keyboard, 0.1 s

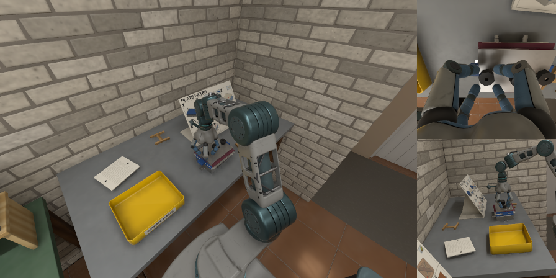R -13 596 576, 0 100 0, 100 0 0, 47, tips 0 -33 157, 34 0 158, 0 33 157, -33 0 158. Base. Camera 704, 0 66 75, 100 0 0

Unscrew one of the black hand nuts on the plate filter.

> f1 e10 x10 thumb 0 2 0 index -2 0 -1 middle 0 -2 -1 ring 2 0 -1
